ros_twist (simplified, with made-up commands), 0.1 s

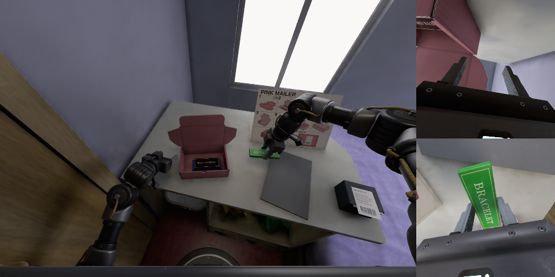R 577 -274 103, 2 21 -98, -100 9 0, 44. L 556 190 110, 80 -22 -56, 27 96 0, 72. Base. Head 0 49. Camera 128 -1 719, 66 0 -75, 0 -100 0

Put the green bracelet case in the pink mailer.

right_twist: {linear: {x: -0.016, y: 0.218, z: 0.011}, angular: {x: 0.09, y: 0.03, z: 0.13}}
right_gripper: {position: 0.042}
left_twist: {linear: {x: 0.000, y: 0.000, z: 0.000}, angular: {x: 0.00, y: 0.00, z: 0.00}}
left_gripper: {position: 0.072}
cmd_vel: {linear: {x: 0.000, y: 0.000}, angular: {z: 0.00}}
head: {pan: 0.00, tilt: 0.00}
